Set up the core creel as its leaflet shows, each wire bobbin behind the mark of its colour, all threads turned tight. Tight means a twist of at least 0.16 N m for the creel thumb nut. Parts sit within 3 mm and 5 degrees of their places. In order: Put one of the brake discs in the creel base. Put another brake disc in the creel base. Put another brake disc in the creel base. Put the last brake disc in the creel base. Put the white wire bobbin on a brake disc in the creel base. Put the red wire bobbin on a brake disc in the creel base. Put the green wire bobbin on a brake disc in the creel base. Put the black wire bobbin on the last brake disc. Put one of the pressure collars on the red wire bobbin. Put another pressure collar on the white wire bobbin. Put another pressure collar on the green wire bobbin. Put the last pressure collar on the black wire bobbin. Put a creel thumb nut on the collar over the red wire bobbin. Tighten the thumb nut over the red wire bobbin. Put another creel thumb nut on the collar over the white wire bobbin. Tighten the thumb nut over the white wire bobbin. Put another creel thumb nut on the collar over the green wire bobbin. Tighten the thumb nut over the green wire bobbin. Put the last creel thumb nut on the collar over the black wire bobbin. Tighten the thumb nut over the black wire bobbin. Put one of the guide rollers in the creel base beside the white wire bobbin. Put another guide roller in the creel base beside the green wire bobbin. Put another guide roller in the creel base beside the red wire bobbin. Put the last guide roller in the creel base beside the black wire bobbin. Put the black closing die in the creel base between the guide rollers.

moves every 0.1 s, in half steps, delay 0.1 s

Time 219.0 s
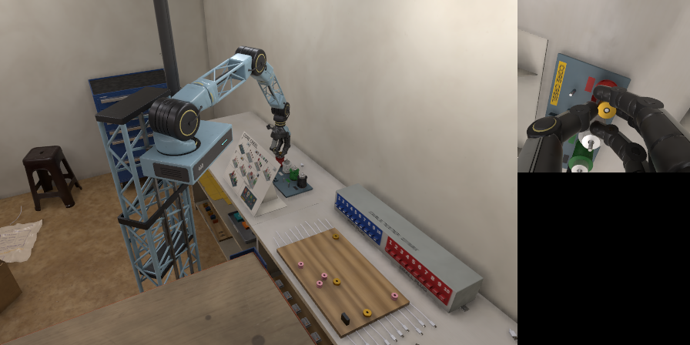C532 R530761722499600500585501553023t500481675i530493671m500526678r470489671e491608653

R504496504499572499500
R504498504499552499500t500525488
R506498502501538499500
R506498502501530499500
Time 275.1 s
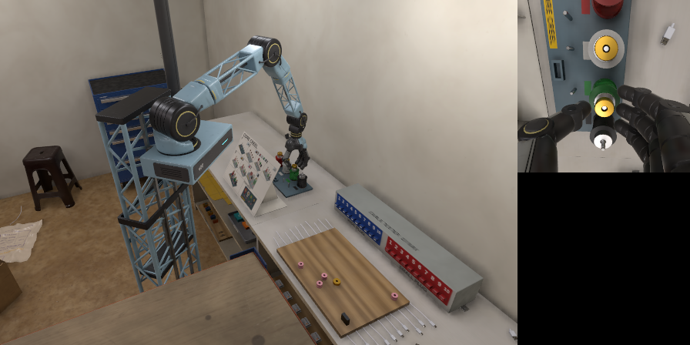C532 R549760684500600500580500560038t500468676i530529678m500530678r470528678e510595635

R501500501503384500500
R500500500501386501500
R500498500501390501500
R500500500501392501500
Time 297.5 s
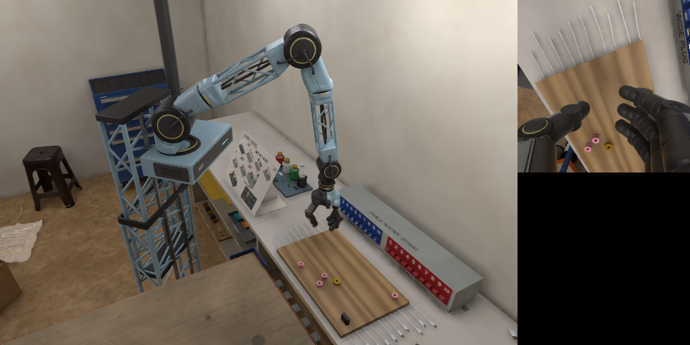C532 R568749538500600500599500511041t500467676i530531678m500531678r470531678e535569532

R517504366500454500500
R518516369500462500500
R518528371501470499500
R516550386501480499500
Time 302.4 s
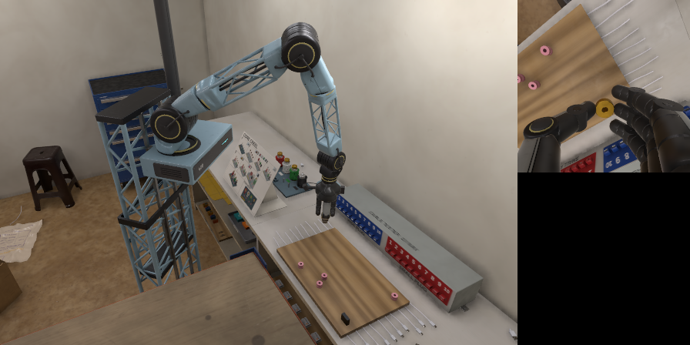C532 R569744558500600500506500600026t500476675i530520677m500525678r470521677e534567537

R487498635501434499500
R487500635500434500500
R488498637500434500500
R488498634503434500500
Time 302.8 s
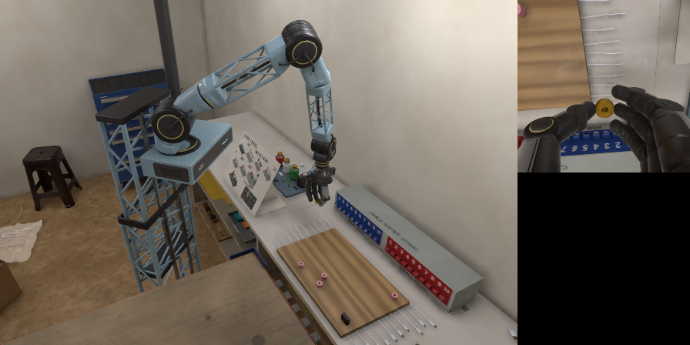C532 R566743587500600500458500591026t500476675i530520677m500525678r470521677e536569552

R488498634503434500500
R488500634501434499500
R488498637501434499500
R488498637501436499500
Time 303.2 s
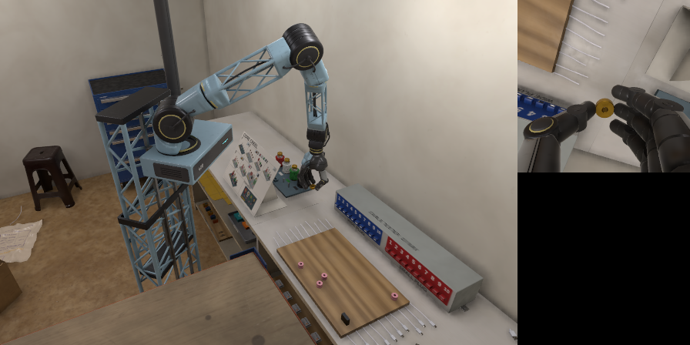C532 R564743615500600501420500561026t500476675i530520677m500525678r470521677e539576563

R488498634501442499500
R488502634501452499500
R487506635500462500500
R489512627500476500500e503554569
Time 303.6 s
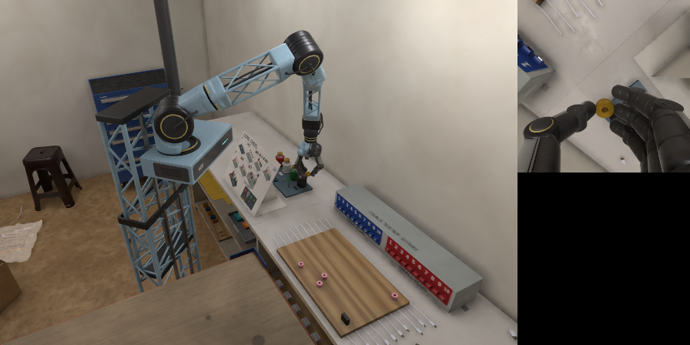C532 R561743643500600500403500525026t500476675i530520677m500525678r470521677e540585577

R490520611501488499500e500552567
R492530581
R495538551
R497536524
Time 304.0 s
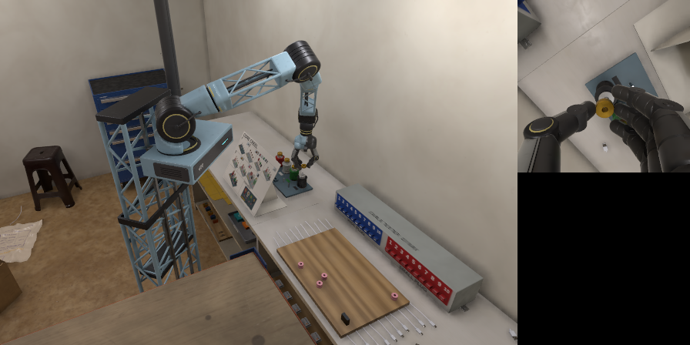C532 R559749665500600500401500517026t500476675i530520677m500525678r470521677e540596589

R500526506
R500514497
R500504497
hold
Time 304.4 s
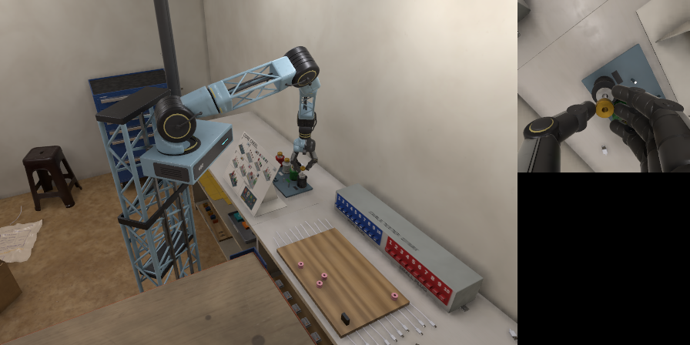C532 R559754666500600500401500517026t500476675i530520677m500525678r470521677e540599590

hold
R497506497t500506499i500499500m500491497r500498500
R496514496
R497520497i500498500
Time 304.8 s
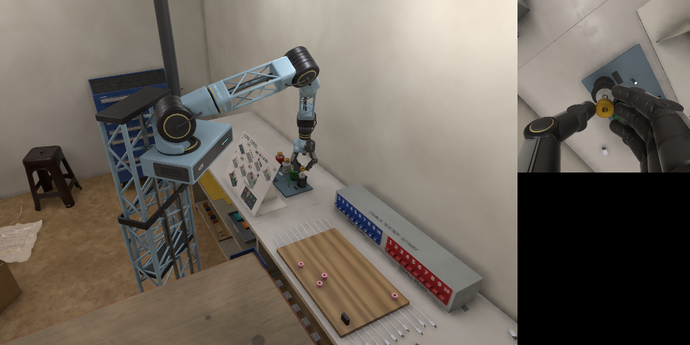C532 R559755666500600501401500517025t500476675i530519677m500525678r470520677e540600591

R500522500500498500500t500507498m500490497r500498500
R500522500i500498500
R499518499500506500500
R500508497500534500500
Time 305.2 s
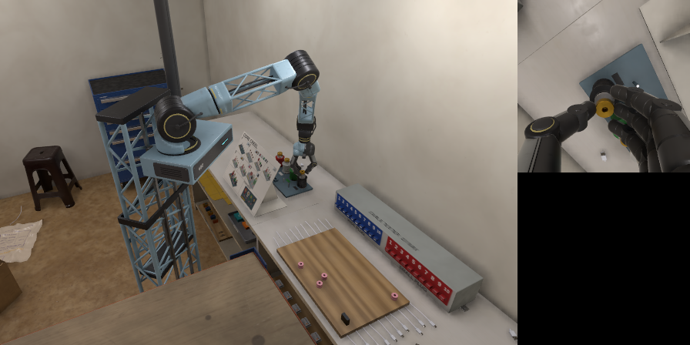C532 R559760666500600501402500518025t500477675i530517677m500525678r470518677e541603592

R500502497500564500500
R499500499500584500500
R499500499499594501500
R499500499499598501500
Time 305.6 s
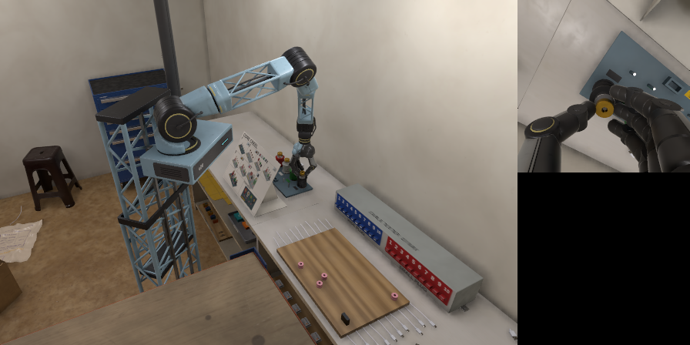C532 R559760666500600501426500567025t500476676i530517677m500524678r470518677e537599598

R499500499500600500500
R497500497500600500500
R499500499499602501500
R499500499497606500500e474486538
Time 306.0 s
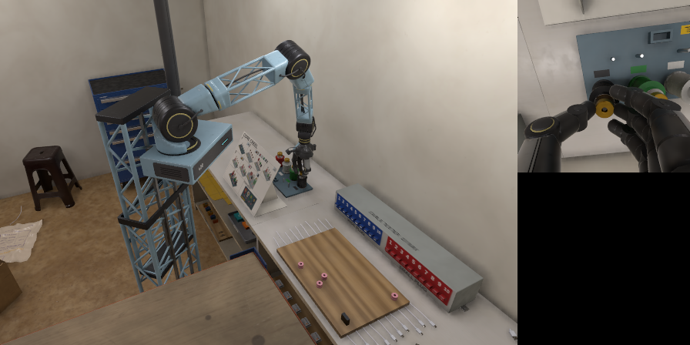C532 R559760666500600501500499600025t500476676i530517677m500524678r470518677e532595606

R499500499497608500500
R499500499500610500500
R499500499500612500500
R499500499499614501500
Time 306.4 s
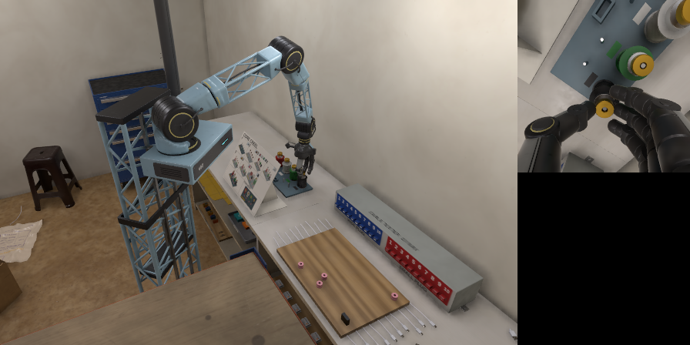C532 R558760666500600501565499576025t500476676i530517677m500525678r470518677e526592614

R499500501499616501500
R500500500497616500500
R500500500497616500500
R500500500499616499500
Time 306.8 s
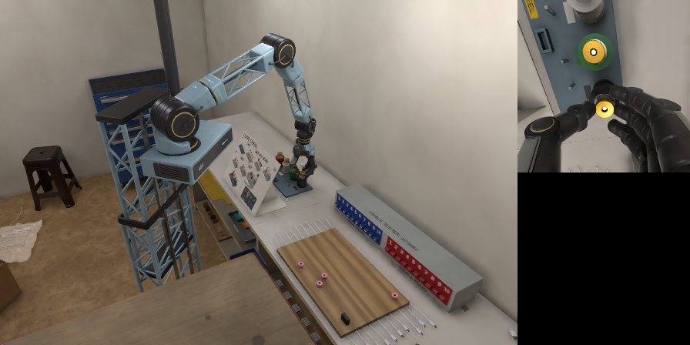C532 R558760666500600500600500501025t500476676i530517677m500524678r470518677e518591624

R500500500499614499500
R500500500500614500500
R501502499500616500500
R501502499500616500500
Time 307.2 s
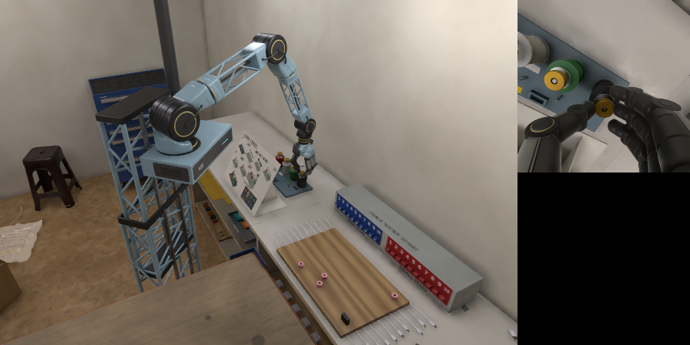C532 R558760666500600501567501426025t500476676i530517677m500524678r470518677e510591632

R501500499497616500500
R501502499497614500500t500509498m500491498r500499500
R503502500499612499500
R503500497500612500500
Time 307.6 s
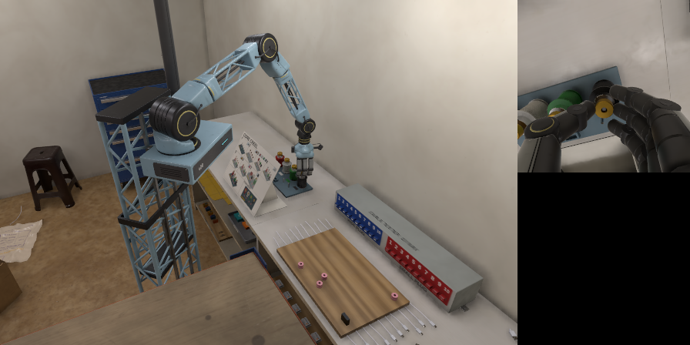C532 R558760667500600501490501401025t500476676i530517677m500524678r470518677e502593641

R503502497500610500500
R503502497497606500500
R501502496497590500500
R501502496499570501500t500507498
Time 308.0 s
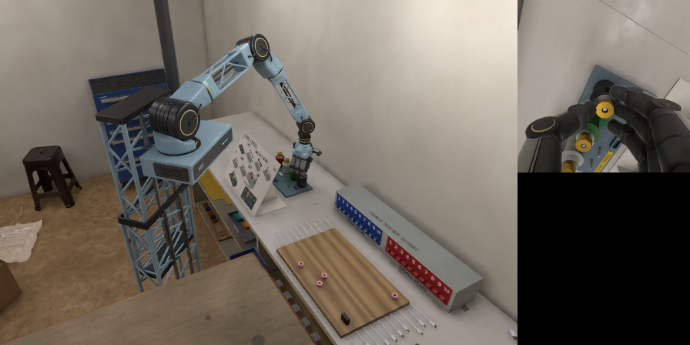C532 R558760667500600501425500434025t500477676i530517677m500525678r470517677e494597649

R501502496500526500500t500503499m500496499
R500502497500476500500t500499500m500499500
R498502496499434499500i500501500m500500499r500501500
R497502497500408500500t500499500m500501500
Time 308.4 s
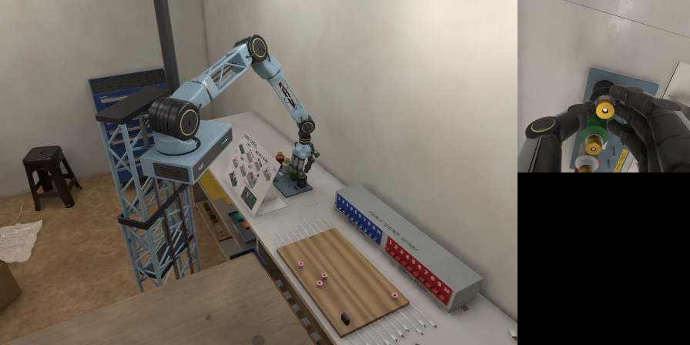C532 R559760666500600500430500429027t500476676i530517677m500526678r470517677e494597648

R499500499500394500500t500499500i500502500r500502500
R497500500501390501500t500498500i500503500m500502500r500503500
R496500499501390501500t500494500i500508501m500505500r500507501
R497500497500388500500t500493499i500509501m500505500r500509501
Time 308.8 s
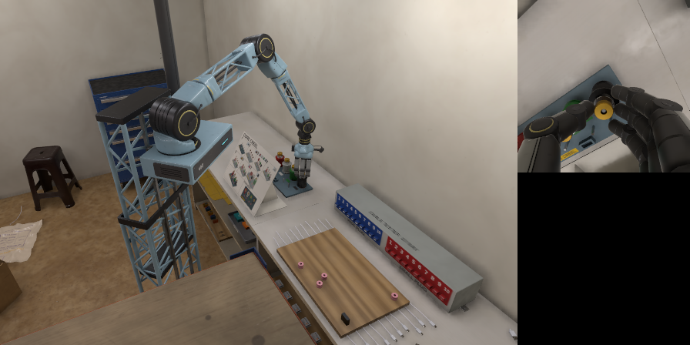C532 R558760666500600500500500400032t500472677i530521677m500528678r470521677e503594641

R499498499501386499500m500503500
R497498500503384500500t500498500m500500499
R499498499501382501500i500502500m500498500r500502500
R500500497501380501500t500501500
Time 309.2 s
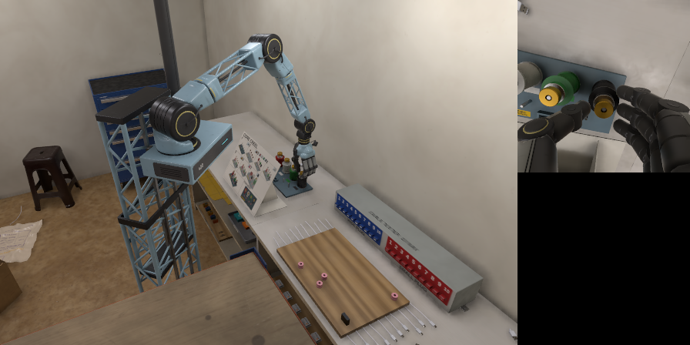C532 R558760666500600500575500434039t500468676i530528678m500530678r470528678e510591633

R501500499501380501500i500501500r500501500
R501500499500380500500
R500498500500380500500e542504452
R499498499501380501500
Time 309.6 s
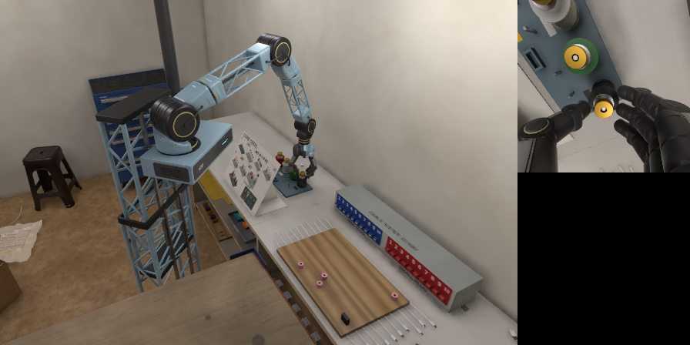C532 R558760666500600500599500517037t500468676i530529678m500529678r470529678e519591624

R503500497501380501500
R501500499501382501500
R500500500501386501500
R500498500503388500500
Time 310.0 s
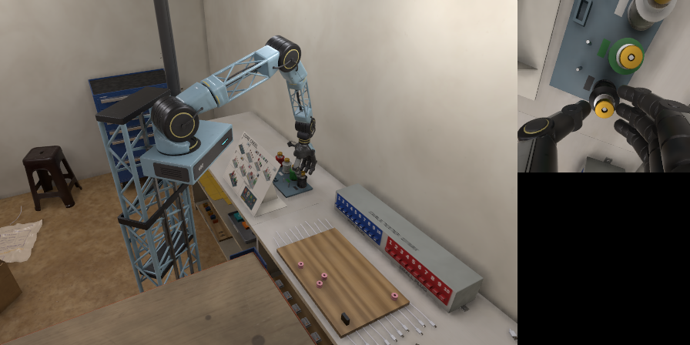C532 R558760666500600500551500586037t500468676i530529678m500529678r470529678e527593613

R501498499503390500500
R501498501500392500500
R501500501500396500500
R499502501501398501500
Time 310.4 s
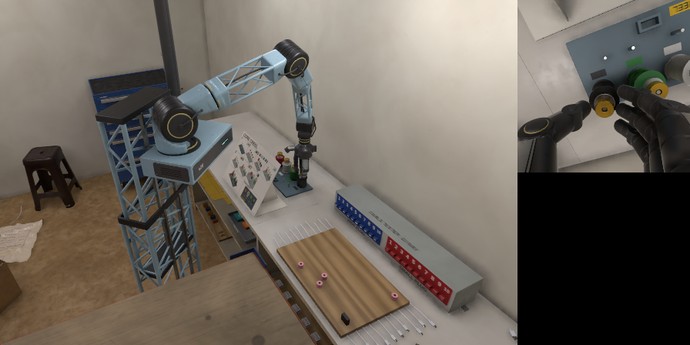C532 R559760666500600500475500597037t500468676i530529678m500529678r470529678e533597604

R500500500503400500500
R500500500501404499500
R499500501501406499500
R497500503500408500500
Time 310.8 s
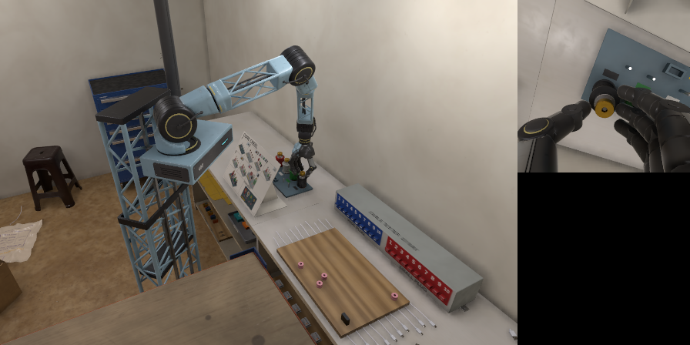C532 R559760666500600500417500556037t500468676i530529678m500529678r470529678e538601597

R500498500500408500500e524530457
R499500499500410500500
R499500499503410500500m500499500
R496500502501412501500t500504500i500496500m500495500r500496500e525544447
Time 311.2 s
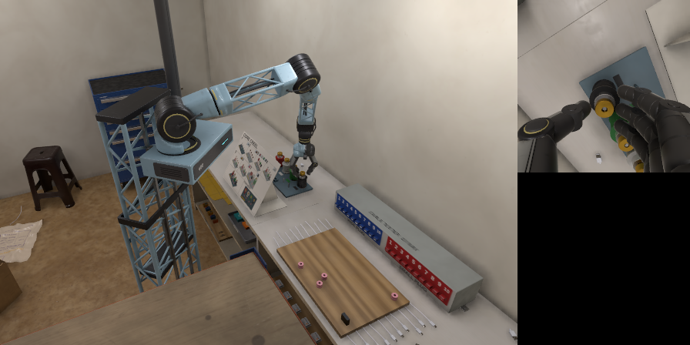C532 R558760666500600500400500493037t500468676i530529678m500529678r470529678e543607589

R499498501501414499500t500505500m500494500r500495500e529556437
R501500499501416499500t500505500i500496500m500494500
R500500500501416499500t500505500i500496500m500494500r500495500
R497500503500418500500t500505500i500496500m500499499r500495500
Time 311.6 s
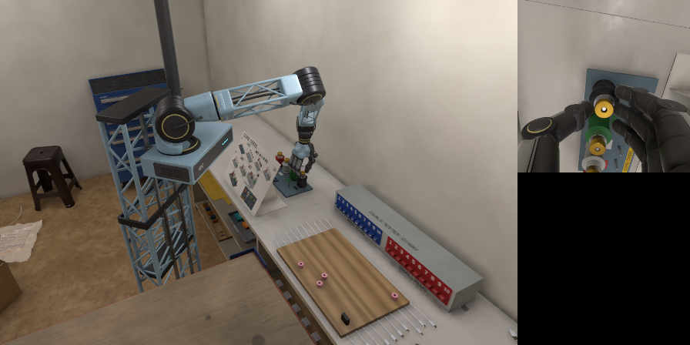C532 R558760666500600500423501436028t500473676i530524678m500524679r470524678e547615580

R500500500500446500500t500505500i500496500
Rt500502499i500500499m500496499r500500499e503508487
Rt500505498i500499499m500492498r500500499
R499500499500500500500t500507497i500498499m500490498r500498499
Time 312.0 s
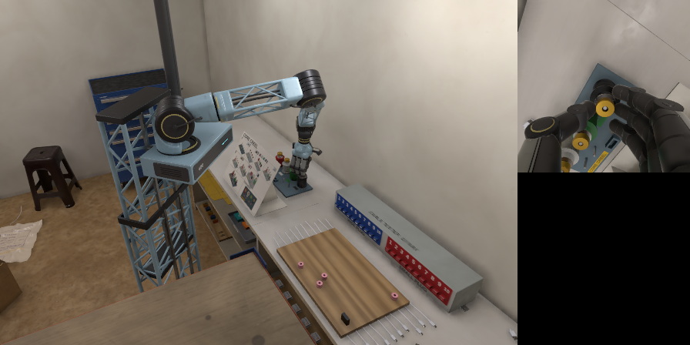C532 R558760666500600500441500420026t500476676i530521677m500524679r470521677e547617578

Rt500508497m500492498
Rt500507498m500492498
R501498499500504500500t500503500i500501501m500494499r500501501
R501498499500532500500
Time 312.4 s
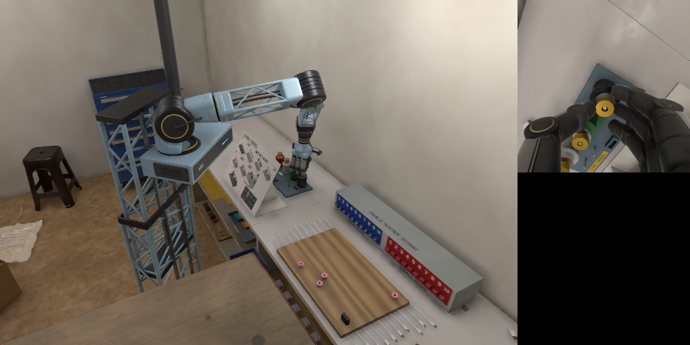C532 R558760666500600500440500420025t500476676i530520677m500524679r470519677e547617578

R501500499500564500500t500503499
R499502499500584500500t500505498m500493498e480454549
R500502497499590501500t500506498i500499500m500492498r500499500e462426582
R500498500499592501500t500508497i500498499r500498499e460430582
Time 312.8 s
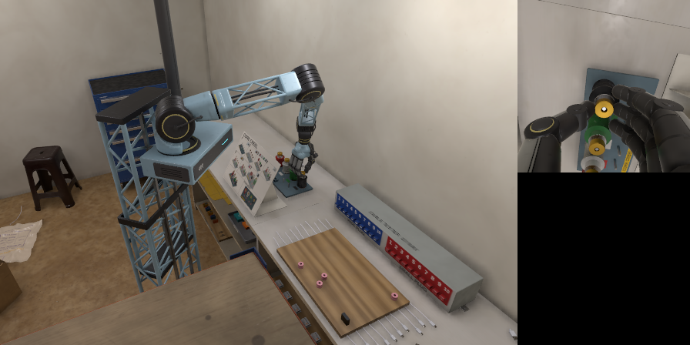C532 R558761666500600501407500462025t500475676i530521678m500523679r470520678e543608588

R501498499500594500500t500509497
R501500496500594500500i500498499m500492498r500498499
R500500497497594500500t500510497i500498500m500491498
R500500497497594500500t500509497r500498500
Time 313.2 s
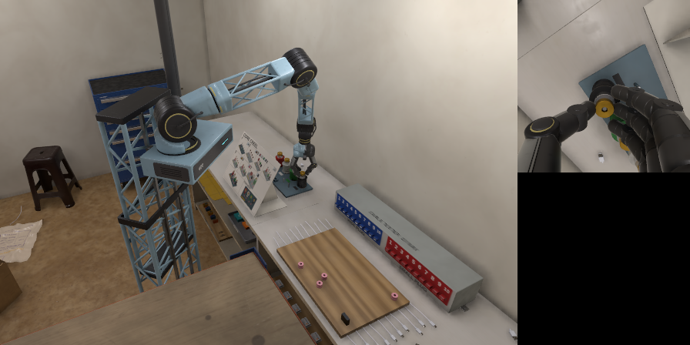C532 R559760666500600501404500530024t500477676i530519677m500524679r470518677e538600598

R500500497499596501500m500490497
R498500496500598500500
R497500497497600500500
R497500497497604500500
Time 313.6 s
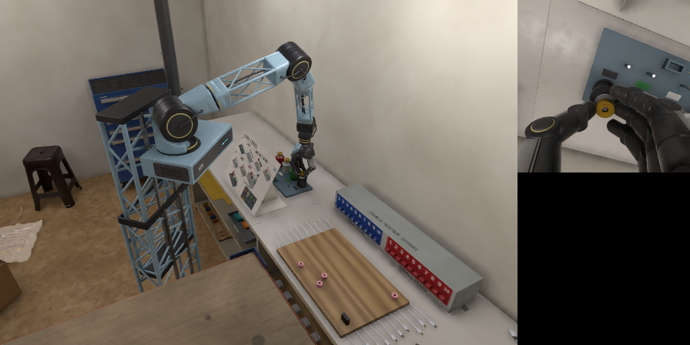C532 R559760666500600501447499585024t500477675i530518677m500524679r470517677e533596606

R497500497499606501500
R497500497500610500500
R497500497499612499500
R497500500497616500500
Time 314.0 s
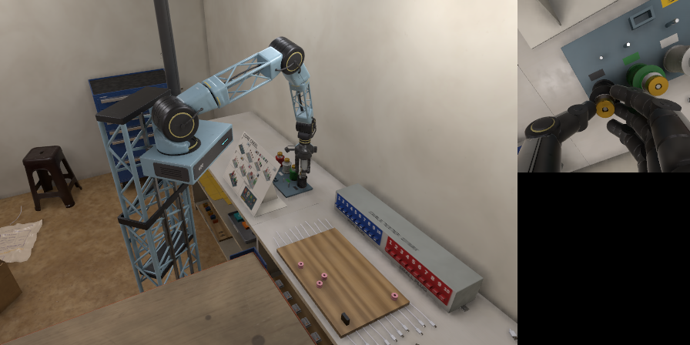C532 R559760665500600501524499597024t500477675i530518677m500525679r470517677e526592615

R499500499499618501500
R499500499499620501500
R499500499497620500500
R499500501497620500500
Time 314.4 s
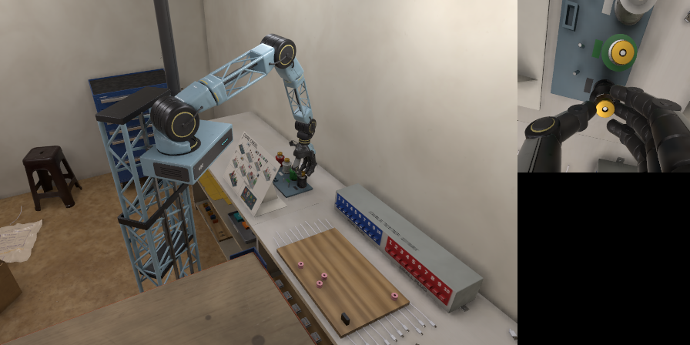C532 R558760665500600501590500544024t500477675i530518677m500525679r470517677e518591624

R500500500499620499500
R500500500499620499500
R500500500500620500500
R500502500499618501500
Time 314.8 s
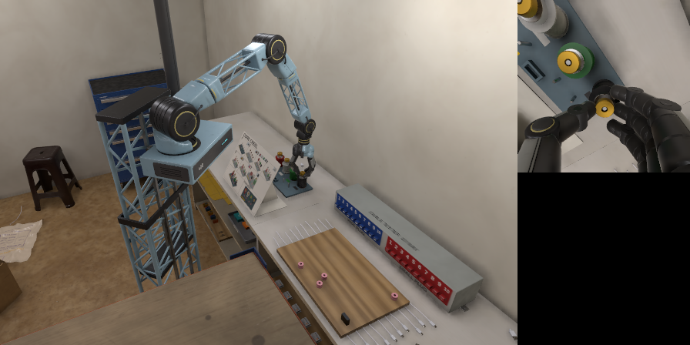C532 R558760666500600501591500458024t500477675i530518677m500524679r470517677e510591633

R501500499499616501500
R501500499497614500500
R501502499499612499500
R501500499499610499500
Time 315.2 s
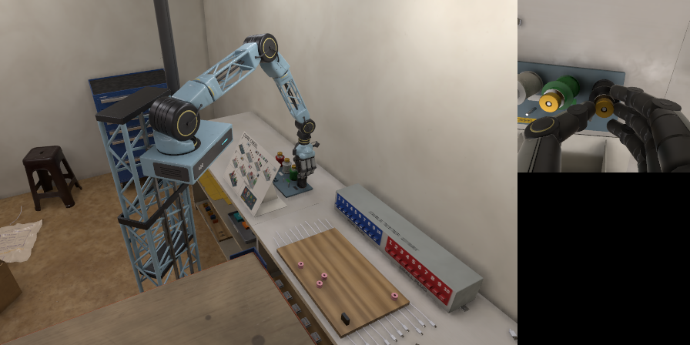C532 R558761666500600501530501405024t500476676i530518677m500524679r470517677e502594642

R503500497499608499500
R503502497499604501500
R503502497500602500500
R504500496499600499500
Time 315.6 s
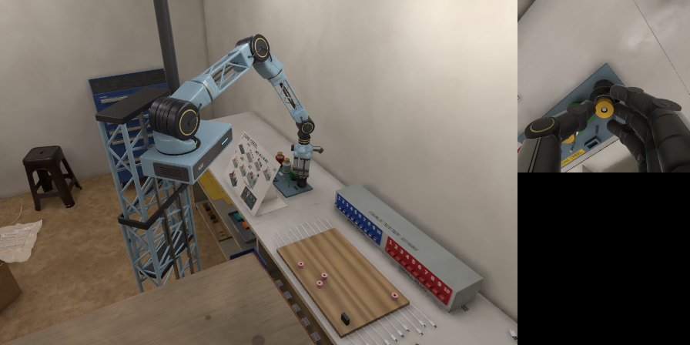C532 R558761667500600501454501411024t500476676i530518677m500524679r470517677e494597649

R504500496499592499500
R501502496499576501500
Rt500504499m500494499
R500502494500486500500t500499500m500499500
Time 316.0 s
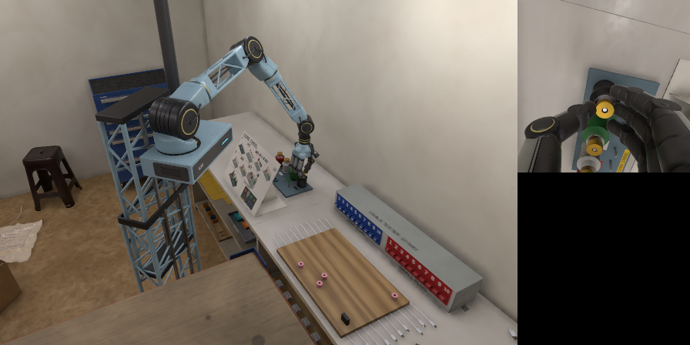C532 R558761667500600501416500446024t500477675i530518677m500524679r470517677e488601653

R498502496499442499500i500501500m500500499r500501500
R498502496500414500500t500499500m500500499
R497502497500400500500t500499500i500502500m500501500r500502500
R496500499500396500500t500499500i500502500r500502500
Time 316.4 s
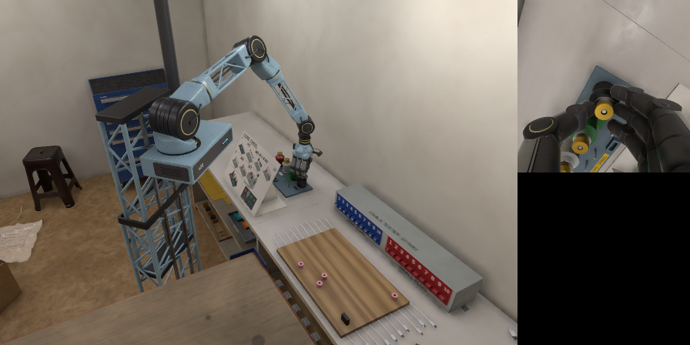C532 R558761666500600500456500410028t500474676i530519677m500525679r470518677e494597648

R496500499500396500500t500495500i500506500m500505500r500506500
R497498497501394501500t500493500i500508501r500509501
R498498496501392501500i500508501m500503499r500509501
R500498497501390501500t500498500
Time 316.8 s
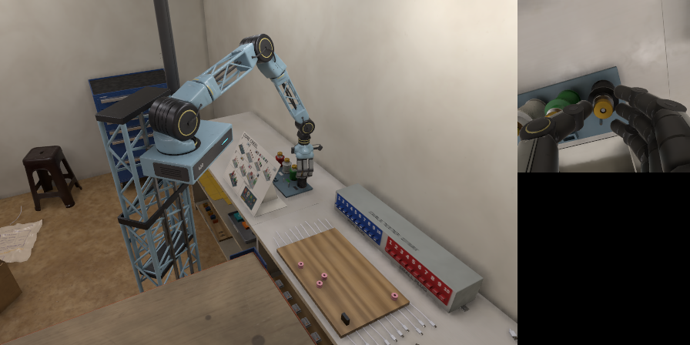C532 R558761666500600500531500405038t500468676i530526678m500530679r470526678e502594641

R500500500501386501500
R500498500503384500500t500501500
R500498497503382500500i500501500m500499500
R500498497500382500500
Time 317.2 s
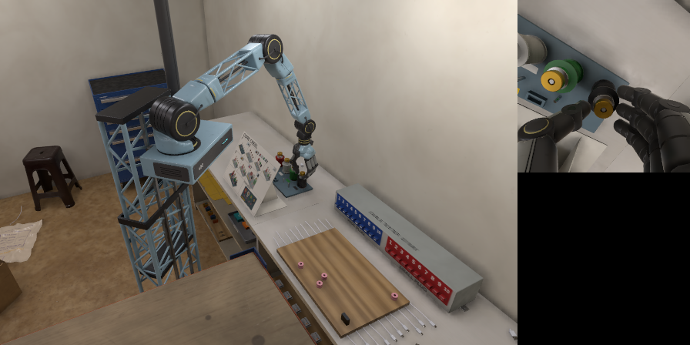C532 R558761666500600501592500461038t500468676i530528678m500530678r470528678e511591633

R501500499500380500500r500501500
R501500501501380501500
R501500499501380501500
R501500499501380501500
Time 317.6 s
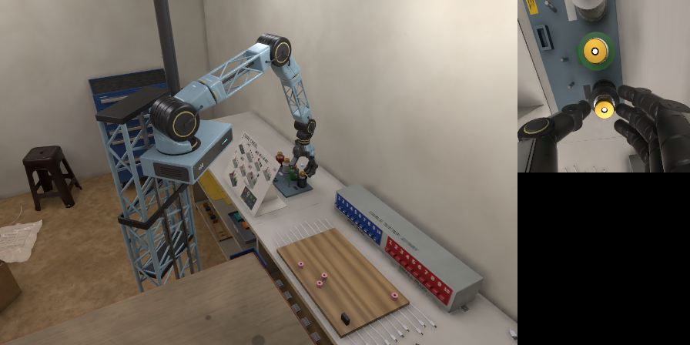C532 R558761666500600500589500546037t500468676i530529678m500529678r470529678e518591624

R500500500501380501500
R500500500501382499500
R500498500501384499500
R499498501501386501500
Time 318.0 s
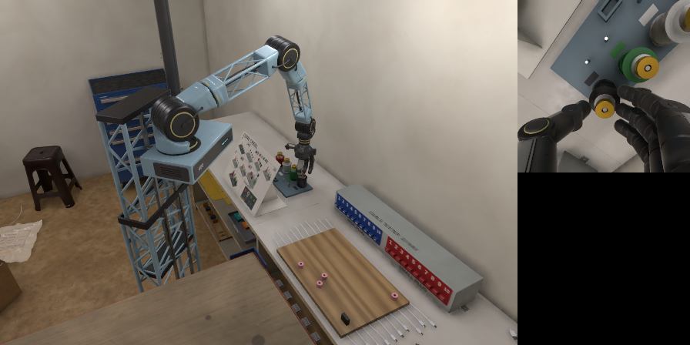C532 R558761666501600500522500598037t500468676i530529678m500529678r470529678e526593615

R501498501501390501500
R501500499500392500500
R499500501500394500500
R499500501501396501500
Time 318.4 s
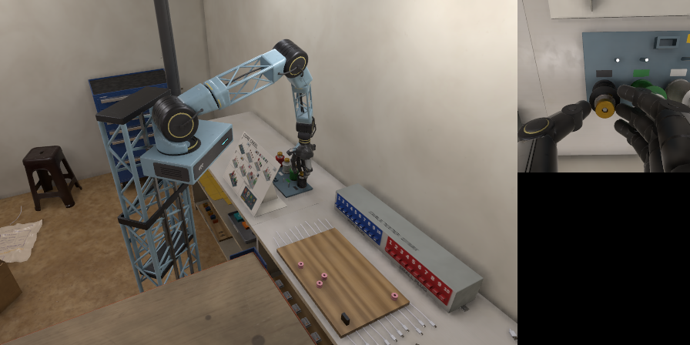C532 R558761666500600500445500584037t500468676i530529678m500529678r470529678e533596606

R500500500503398500500
R500500500503402500500
R496500502500404500500
R499500501501406499500
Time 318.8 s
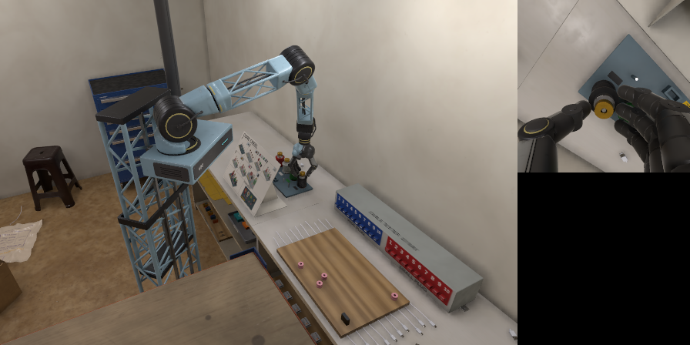C532 R558761666500600500403500526037t500468676i530529678m500529678r470529678e538601597

R500500500501408499500t500501500i500499500m500499500
R496500499501406501500t500505500i500496500m500495500r500496500e532544440
R497500500501402501500i500495500m500495500r500493500e546578409
R501500499501404499500t500505500i500495500m500495500r500496500e543586407
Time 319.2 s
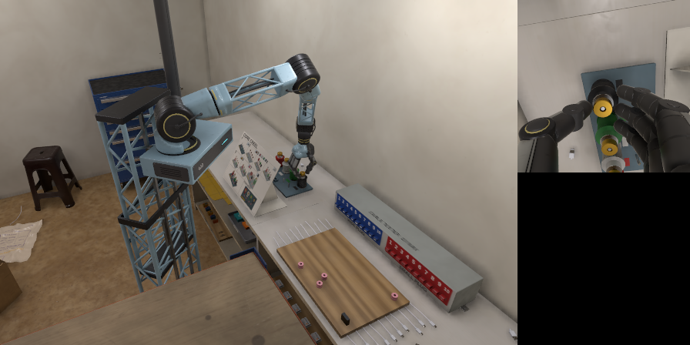C532 R558761666500600500409500457031t500471676i530526678m500525678r470526678e545610585

R503498500501410499500t500505500i500495500m500495500r500496500
R499498501501430499500t500505500i500495500m500499500r500496500e510528474
R499500501501464499500t500503499i500500499m500498499r500499500
R499500499501490501500t500505498i500499499m500495498r500499499
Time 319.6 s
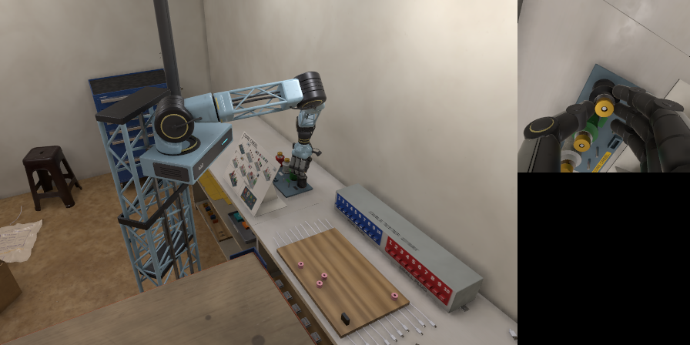C532 R558761666501600500441501420026t500475676i530521678m500525679r470522678e548618577

Rt500506497i500499499m500493498r500498499
R500500500500500500500t500503499i500500501m500495499r500500499
Rt500503499r500499500
R500500497500514500500
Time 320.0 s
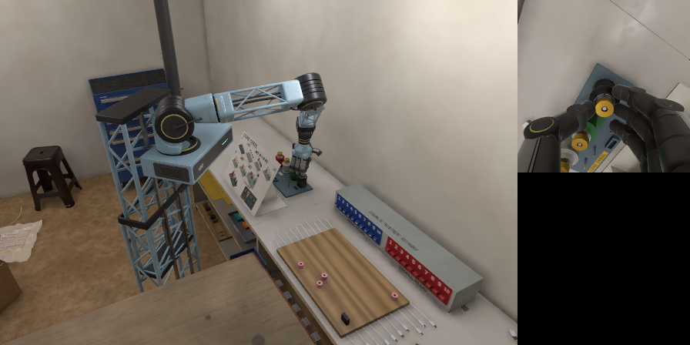C532 R558761666500600500441500419026t500476676i530521678m500525679r470521677e548619577

R500500497500546500500i500499499
R501500499500574500500t500504499m500495498e489468530
R499500499499590501500t500505498m500494498e474438565
R500502497497598500500t500506498i500499500r500499500e456416595
